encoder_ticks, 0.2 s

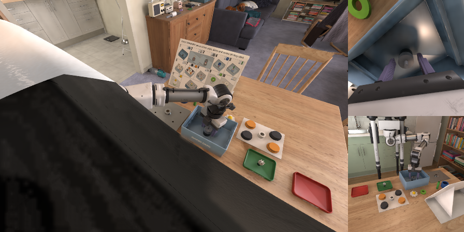R joints -81 97 96 124 -92 -81 -25, 616 135 45, 0 0 -100, -30 -95 0, 58. Torso joints 553. Base. Camera 230 47 589, 49 39 -78, 62 -78 0
1121,3147,3140,3462,1000,1125,1767,58,553,0,0,2048

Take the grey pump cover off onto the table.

1121,3147,3139,3462,1000,1125,1767,18,553,0,0,2048
